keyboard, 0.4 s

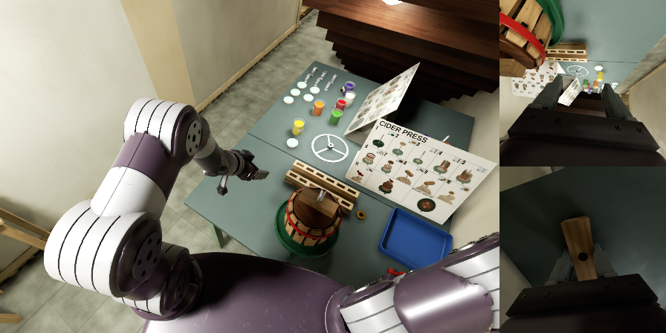R 458 934 104, 0 100 -1, -78 0 63, 40. L 21 669 458, 51 74 43, -66 1 75, 74. Base. Camera 963, 0 82 57, 100 0 0

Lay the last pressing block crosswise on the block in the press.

R> a17 r56 w17 x10
